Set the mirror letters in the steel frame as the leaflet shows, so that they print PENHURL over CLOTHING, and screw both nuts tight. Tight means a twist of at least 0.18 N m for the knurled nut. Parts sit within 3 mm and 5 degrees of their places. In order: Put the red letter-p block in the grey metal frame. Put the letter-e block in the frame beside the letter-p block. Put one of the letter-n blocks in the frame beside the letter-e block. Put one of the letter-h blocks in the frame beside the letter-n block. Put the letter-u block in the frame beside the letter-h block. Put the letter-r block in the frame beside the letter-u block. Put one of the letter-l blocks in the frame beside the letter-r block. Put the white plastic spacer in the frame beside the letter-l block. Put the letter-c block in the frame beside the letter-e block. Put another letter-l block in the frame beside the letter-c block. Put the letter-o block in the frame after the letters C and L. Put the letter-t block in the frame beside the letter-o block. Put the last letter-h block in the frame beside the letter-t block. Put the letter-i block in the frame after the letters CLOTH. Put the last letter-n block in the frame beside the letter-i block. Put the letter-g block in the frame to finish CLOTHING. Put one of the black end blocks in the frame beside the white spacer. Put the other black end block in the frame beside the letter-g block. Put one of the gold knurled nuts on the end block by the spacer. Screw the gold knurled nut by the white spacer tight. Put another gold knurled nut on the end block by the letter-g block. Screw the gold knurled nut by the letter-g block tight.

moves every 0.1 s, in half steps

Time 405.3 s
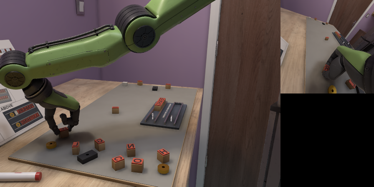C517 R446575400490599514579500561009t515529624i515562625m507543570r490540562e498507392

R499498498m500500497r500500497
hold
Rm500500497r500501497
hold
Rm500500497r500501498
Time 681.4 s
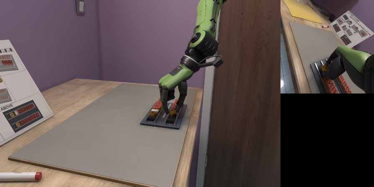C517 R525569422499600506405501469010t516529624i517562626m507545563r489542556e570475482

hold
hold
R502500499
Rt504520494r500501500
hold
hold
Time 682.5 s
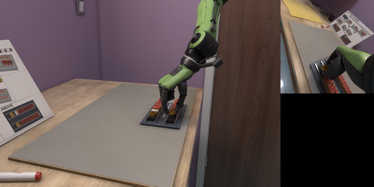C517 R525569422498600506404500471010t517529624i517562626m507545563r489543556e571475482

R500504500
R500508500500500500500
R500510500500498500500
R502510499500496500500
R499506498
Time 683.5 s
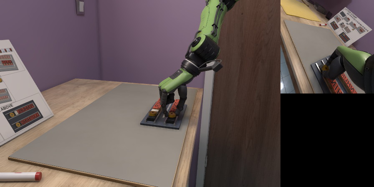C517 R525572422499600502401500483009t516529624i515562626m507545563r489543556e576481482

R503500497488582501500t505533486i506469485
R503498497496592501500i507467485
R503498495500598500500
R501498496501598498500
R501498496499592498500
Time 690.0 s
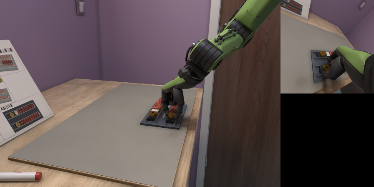C517 R525573422500600499441500581012t514528624i516567626m507544568r490540561e586513459

R500498500499450498500
R500500500500426500500m500500501
R500502500501410502500t501498500m500500503r500500503
R500500500501404502500i499501500m500500504r500500504
R502500499499402502500m500500504r500500504
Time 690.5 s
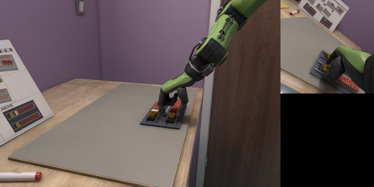C517 R525573422500600500403499523017t514525624i515570626m507543571r490540564e585498475

R501500498498406501500
R501500498501412498500t501499501m500500502
R499500498503428497500t501504501i500494500r500500501
R500500500502454499500
Rt500505500
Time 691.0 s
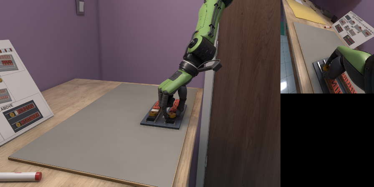C517 R525573422500600502407501463012t515527625i515566626m507543574r490540566e574478482

R502498499500502500500t500506498i501493498
R502500499498526501500t500502499i500498499
R500500500496552501500t500502500i500498499
R500500500496574501500t501500500
R500498500498588501500t501506499i501493499r500501499
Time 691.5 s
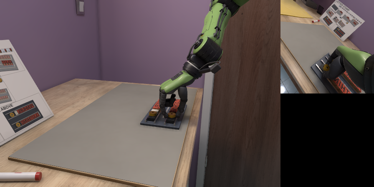C517 R525573422500600499400500502011t515528624i515566625m507543574r490540566e580486481

R500500500500596500500t502511497i502488497m500500497r500500497
R499498498501598498500t501513497i502486496
R500498500501594498500t501510497i501488496m500500497r500500497
R500498500500588500500t501508498i501490497m500500497r500500497
R500498500500570500500t501506498i501491497m500500497
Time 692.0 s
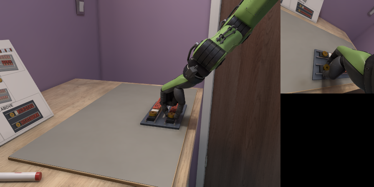C517 R525573422500600499434501575009t515530624i515565625m507544570r490540561e586509464

R502498499502546501500i501491498m500500497r500500497
R501498502502524499500m500500497r500501497
R501498502t502509498i502486497m500500497
R502498501500502500500i502487496m500500497r500501498
Rm500500497r500501498
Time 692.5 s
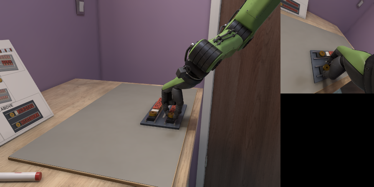C517 R525573422500600500446500584010t515530624i516565626m507544565r490541558e585513458

Rt502507498i501490497m500501498
Rt501506499i500492498r500501499
R502500499500494500500t501503499i500497499
R502500501500486500500t500499500i500501500m500499501r500499501
R501498504500466500500t500498500i500502500r500499501
R501498502500442500500t499497500i500503500
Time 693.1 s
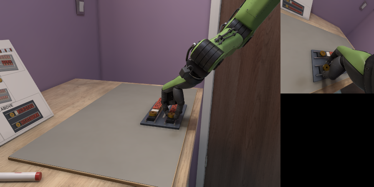C517 R525573422500600500437500578012t515528624i516566626m507544564r490541557e586511462

R500500500500420500500t500496500i501504500
R500502500500408500500t500497500i500503500m500500501r500500501
R499502498501404502500m500500505r500499505
R501500498498402501500i499500500m500500506r500499506
R501500498500406500500m499500506r500499506
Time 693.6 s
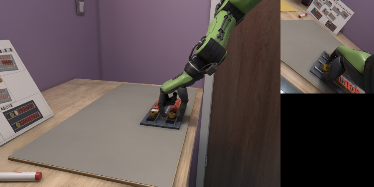C517 R525573423499600500401499511017t515524624i516570626m507543568r490540561e582491479

R502500499503414497500t500501500i499498500m499500506r500500505
R500500500503436497500t500504500i499494500
R500498500502462499500i500494500
R499498498500488500500t500504500
R502500499498506501500i501495499
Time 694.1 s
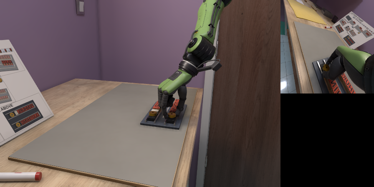C517 R525573423500600502407501464012t515527624i515566626m506543574r490540566e573477482

R502500499496534501500t501507498i501490497m500500498r500500497
R502500499496560501500t501505498i501491497m500500497
R502500499497580503500t501507498i501489497m500500497r500500497
R502498499498592501500t501509498i501489497m500500497r500500497
R502498499500598500500t502514497i502485496m500500497
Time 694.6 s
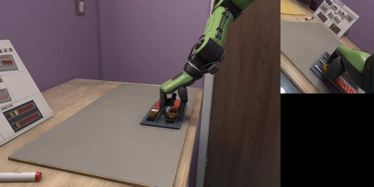C517 R525573423500600499401500516009t514529624i515564625m506543571r490540563e583493478

R500498500501600498500t503517495i503481494m500500497r500500497
R500498500501594498500t503515496i503483495m500500497r500501497
R500498500500586500500t502512497i502486496
R502498499501564502500t501505499i501494499m500500499r500500501
R502498499501540502500t500499500i499500500m500500502
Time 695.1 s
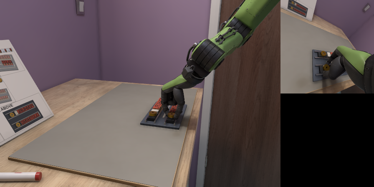C517 R525573422499600499439500579009t514530624i515564626m506543567r490541559e586511461

R502498501502514499500t501498500i500502500
R501498502502494499500t501497500i500502499
R501498502501468498500t501496500i500503499
R500500500499442498500t500497500
R500500500500420500500i499503500m500500501r500500502
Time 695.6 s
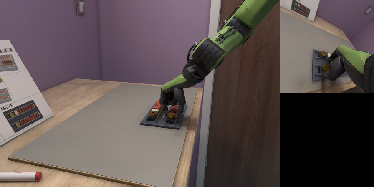C517 R525573422500600500428500569015t515525624i515568625m506543569r490541561e586509465

R500500500501410502500t500499500m500500502r500500503
R501500498499404502500m500500502r500500504
R501502498498402501500m500500502
R501500498499406498500m500500502r500500502
R502500499501416498500t500501500i500499500m500500503
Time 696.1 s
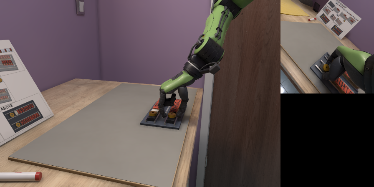C517 R525573423500600500400500494017t514524624i515570625m506543572r490541565e580486481

R502500499503436497500t500504500i500496500
R500500500502462499500
R499498498500488500500i500495500
R500498500500508500500t501500500i501498500
R502500499498534501500t501509498i501490497m500501499r500500499
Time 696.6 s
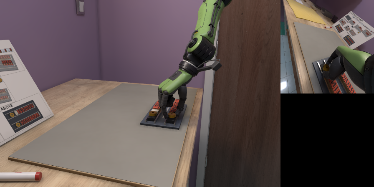C517 R525573423500600502406501466012t515528624i515567626m506543574r490541565e574478482

R502500499496560501500t502518495i503481494m500500497r500500497
R500500500496580501500t503524492i504475491
R500500500498592501500t503522492i504477491m500500497r500500497
R499498498500596500500i503478492m500500497r500500497
R499498498501598498500t502520493i502479492m500500497
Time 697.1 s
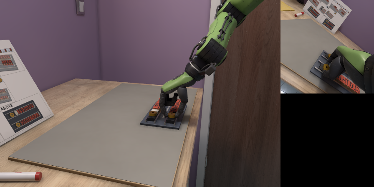C517 R526573422500600499406500533008t515531623i516564625m507543570r490541561e585498475

R498498501501592498500t502518494i502480493m500500497r500501497
R500498500500584500500t502516495i502482494m500500497r500501497
R501498502501564502500t502514496i503484495m500500497
R501498502501540502500t502513496i503486496m500500497r500501498
R501500502502518499500t502512497i502487496r500501498
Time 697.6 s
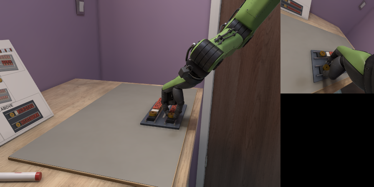C517 R525573422499600499444500583009t514530624i516565625m507543565r490542557e586512460

R501500502500506500500t503511497m500501498
R501500502500502500500i500488496r500501499
Rm500501499
Rt504512497i501489497m500501499
R502500501500498500500t503509498i501492498
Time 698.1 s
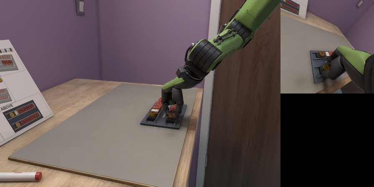C517 R525573422499600499446500584010t514529624i516564625m507545563r490543556e585513459

R502500501499492498500t501503500i500498500m500499500
R500500500501480498500t500499500i500501500m500499501
R500500500499456498500t499498500i500502500
R500500500500432500500t499497500i500503500
R502500499500414500500i500503500
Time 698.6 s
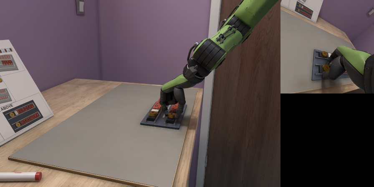C517 R525573423500600500424500565013t514527624i516567625m507544563r490543556e586508466

R502500499501406502500i500501500
R499500498499402502500
R501500496498404501500t501498500i500501500m500499504r500498504
R501500498499410498500m500500506r500499505
R501500498503422497500t501504500i499496500m500500510r500497510
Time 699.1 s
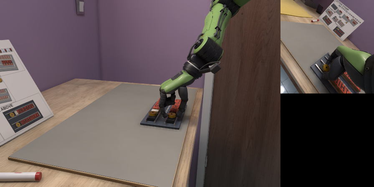C517 R525573423500600500400500496016t514525624i516568625m507543566r490542558e579484481

R502500499504446499500i499496500
R501498498502472499500i499496500
R500498500498496501500t501503499i501497499r500500501
R500500500498516499500t501509497i502491497m500500497r500500497
R502500499496544501500
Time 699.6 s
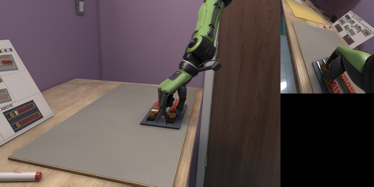C517 R525573423500600502405501468011t515529624i516566625m507544574r490540566e574478482

R501500498496568501500t500509498i501491498r500500497
R499498498497586503500t501513497i501488497m500500497r500500497
R499498498500594500500t503510497i501490497m500500497r500500497
R500498500501598498500t503513496i501488496m500500497r500500497
R500498500501596498500t503510498i501492498m500500497r500501497
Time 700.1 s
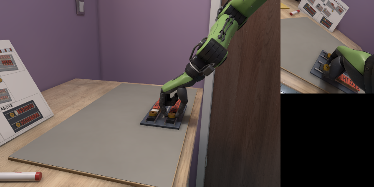C517 R526573422500600499408500540009t514530624i516565625m507544568r490540560e586501473

R498498501500588500500t503510497i501490497m500500497r500501497
R498498501501576502500t502508498i501492498m500500498r500500499
R501498502501554502500t501502499i500497499m500500501r500499501
R501498502502530501500t500499500i500501500m500500502r500499502
R501498502502504499500t500498500i500502500
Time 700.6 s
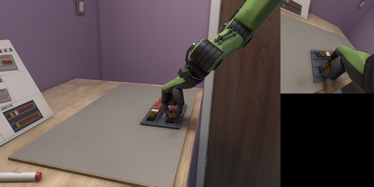C517 R525573422499600499445500583011t514529624i515566625m507544567r490540559e586513459

R501498502502482499500t500498500i500502500
R501498502499456498500
R499500502500432500500i500500499
R500502500500414500500i500499500
R500502500501406502500
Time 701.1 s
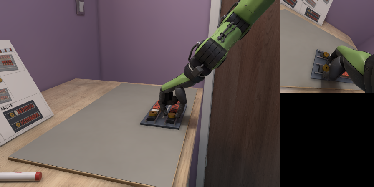C517 R525573423500600500415500552014t514527624i515567624m507544568r490540560e586504470

R500500500501402502500
R501500498500404500500t501498500i500501500m500500502r500500502
R503500497499410498500
R501500498501422498500t501503501i499497501m499500506r500500506
R500500500504446499500t501503501i500497501
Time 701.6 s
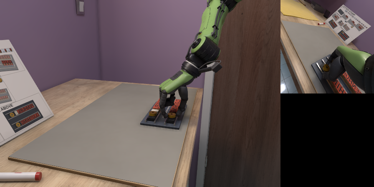C517 R525573422500600501402500481015t514525624i515568625m507544569r490540562e576481482

R500500500502472499500t501504500i500496500
R502498499500496500500t501503499i501496498
R502498499498516501500t501506499i501493498m500500498r500501498
R500500500496544501500t500508498i501490497m500500497r500500497
R500500500494568502500t501514496i502484495r500500497
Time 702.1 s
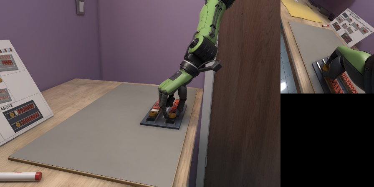C517 R525573423500600501403500477010t515529624i516565625m506544572r490540564e576481482

R500500500496586501500t502518494i503481494m500500497r500500497
R500498500500594500500t502517495i503483495m500500497r500500497
R499498498502598499500t502516495m500500497r500500497
R499498498501596498500t502515496i501484495m500500497r500500497
R500498500500588500500t502513496i500486495m500500497r500501497
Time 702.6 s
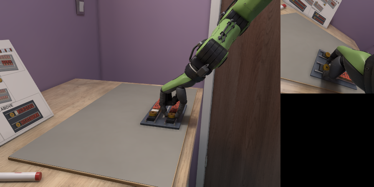C517 R525573422500600499417501555009t514530624i516564625m506544568r490540560e586505469

R500498500500576500500t503512497i501487496m500500497r500501497
R500498500502554501500t502510497i502489497m500500497
R501498502502532501500t502508498i502490498r500501498
Ri501490497m500501498
Rt503508498r500502499
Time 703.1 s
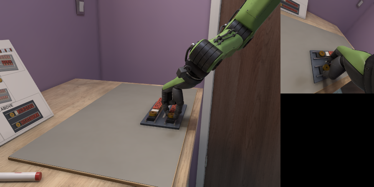C517 R525573422499600499446500584010t514530624i516565626m506544564r490542556e585513459

R501500502500500500500t503508498i500491497
Rt503508498i500492498
R502500499500498500500t502506499i500494499
R502500499500492500500t501502500i500499500
R500498500499480498500t500499500i501501500r500499500
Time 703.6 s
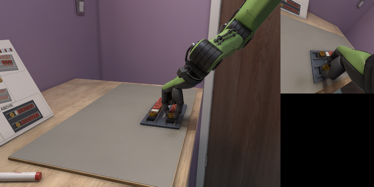C517 R525573422499600499444500583011t514529624i516565626m506545563r490543556e585512460

R500498500499456498500t500498500i501502500
R500500500499432498500t499497500i500504500
R500500500500414500500i500503500
R500500500501406502500t500498500
R501500498499402502500
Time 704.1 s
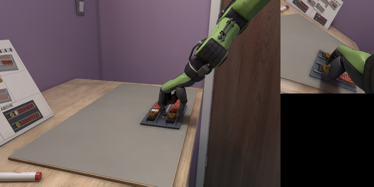C517 R525573423500600500407499537016t514525624i516568625m506545563r490542556e585499474

R501502498498404501500t500499500m500500502r500500502
R501502498501410498500t500499500i499501500m500499506r500499505
R501500498503422497500t501505500i499496500m500499511r500498510
R501498498502446499500
R500498500502472499500t501501500i500499500
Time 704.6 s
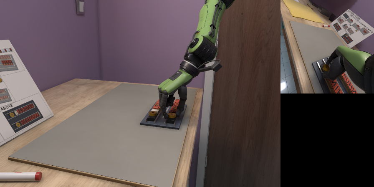C517 R525573423500600502406501467012t515528624i515567626m506543573r490540565e574478482

R500500500500496500500t501508498i501492498m500500501r500500501
R502500499498518501500t501514496i502486496m500500497r500500497
R502500499496544501500t501513497i501488497
R500498500494568502500t501513497i501486496m500500497r500500497
R500498500497586503500t503514496i502486496m500500497r500500497
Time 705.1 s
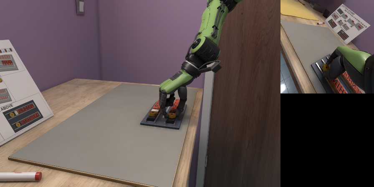C517 R525573423500600500401500490010t514529624i516564625m506544571r490540563e578484481

R499500498500594500500i502487496m500500497
R499498498502598499500t503513496i502489496m500500497r500500497
R499498498499596498500m500500497r500501497
R498498501500588500500t503511497i501489497m500500497
R498498501500576500500t502508498i500492498r500500499
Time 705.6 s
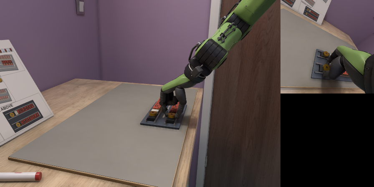C517 R526573422500600499421501561009t514530624i516565625m506544567r490541559e587508466

R498498501502554501500t501502500i500498500m500500501r500499501
R498498501502530501500t500499500i500501500m500500502
R501498502500504500500t501498500i501502500
R501498502500482500500t501497500i501503500r500500501
R499500502499456498500i500502500
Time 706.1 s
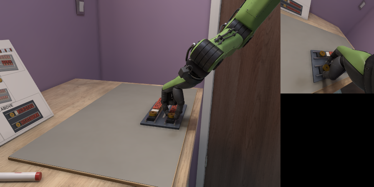C517 R525573422499600499443500582012t514528624i516567625m507544567r490540559e586512461

R498500501501432498500i500501500
R500500500500416500500
R502500499501406502500
R502500499499402502500
R501500498498402501500t500499500i499500500m500500503r500500502
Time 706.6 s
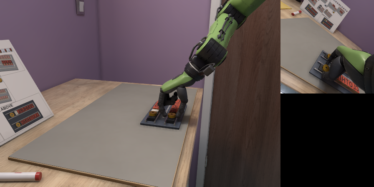C517 R525573423499600500402499521015t514526624i516568625m507544567r490540560e584494477

R501500498501410498500t500498500i499501500m500500505r500500504
R501500498503422497500t501504500i499497500m500500506r500500506
R502500499503446497500i499496500
R502500499502472499500
R500500500500496500500t500503499i500496499
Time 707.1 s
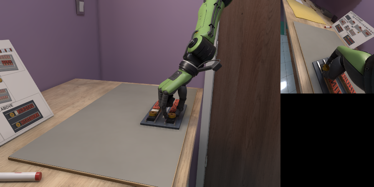C517 R525573422500600502407501464011t515529624i515566626m507544574r490540566e574477482

R500500500498516501500t501512496i502488496m500500498r500500497
R500500500496544501500t502519494i504480493m500500497
R500500500494568502500i503481494m500500497r500500497
R500498500496586501500t503520493i503480493m500500497r500500497
R499498498500594500500t503521493m500500497
